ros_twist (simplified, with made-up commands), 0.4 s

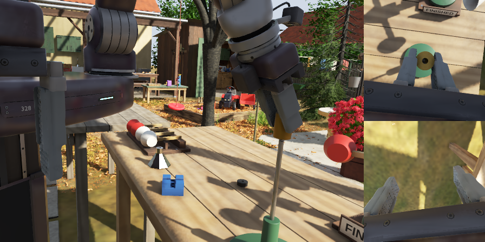R 317 -249 262, 0 0 -100, 39 92 0, 94. L 481 113 268, 31 44 -84, 77 -64 -4, 28. Base. Camera 536 -349 349, -45 87 -21, 89 46 5

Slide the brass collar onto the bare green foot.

right_twist: {linear: {x: 0.000, y: 0.000, z: 0.000}, angular: {x: 0.00, y: 0.00, z: 0.00}}
right_gripper: {position: 0.094}
left_twist: {linear: {x: 0.000, y: 0.007, z: -0.047}, angular: {x: -0.10, y: 0.00, z: 0.00}}
left_gripper: {position: 0.000}
cmd_vel: {linear: {x: 0.000, y: 0.000}, angular: {z: 0.000}}
